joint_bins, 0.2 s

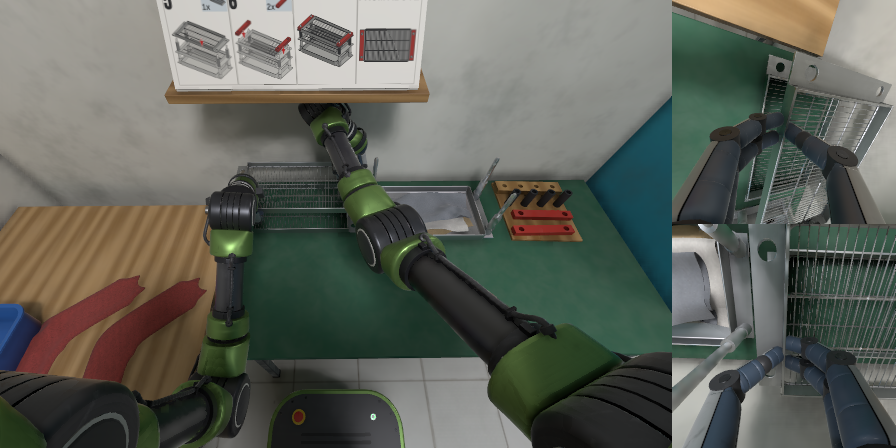R joints -23 54 50 -42 -110 -88, 709 -36 914, 0 -1 -100, -13 99 0, 0, tips 0 -8 144, 12 8 146, -12 5 146. L joints -5 5 124 -13 -68 -169, 589 212 912, 37 5 -93, 92 14 37, 0, tips 0 6 144, 12 -8 146, -12 -12 145. Torso joints 539. Base. Head 0 55. Camera 107 1 1534, 57 0 -82, 0 -100 0

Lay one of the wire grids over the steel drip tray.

127 124 136 127 127 125 0 128 128 128 128 128 128 128 128 128 127 124 132 125 130 131 0 128 128 128 128 128 128 128 128 128 128 128 128 128 128 128
